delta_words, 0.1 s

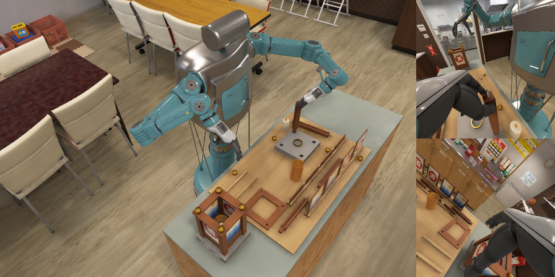R -11 945 826, 0 100 0, 73 -1 -68, 96, tips 15 -12 123, 21 106 124, 4 106 125. L 353 1060 1191, -39 85 36, 69 1 72, 7, tips 15 -31 124, 15 -63 125, 7 -45 63. Base. Camera 2101, -7 73 68, 100 10 0

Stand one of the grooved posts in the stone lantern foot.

R right 0 L left 1 near 1 close 7t503476491i504521491m500500500 B500500500
